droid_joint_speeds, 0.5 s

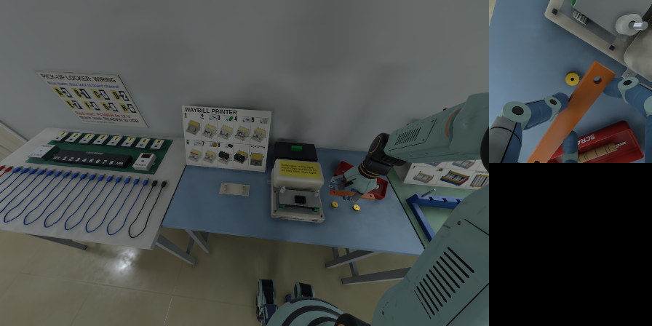R joints 20 16 115 5 40 -22, 386 -144 124, 0 0 -100, 100 -2 0, 51, tips 0 -11 147, 39 23 147, -39 22 147. Torso joints 250. Base. Camera 49 217 692, 63 6 -78, 9 -100 0

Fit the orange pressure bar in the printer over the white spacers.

[-0.50, -0.21, 0.06, -0.12, 0.13, 0.58, 0.75, 0.000, 0.000, 0.000, 0.000, 0.000, 0.000, 0.000, 0.000, 0.000, 0.000, 0.000, 0.000, 0.000]
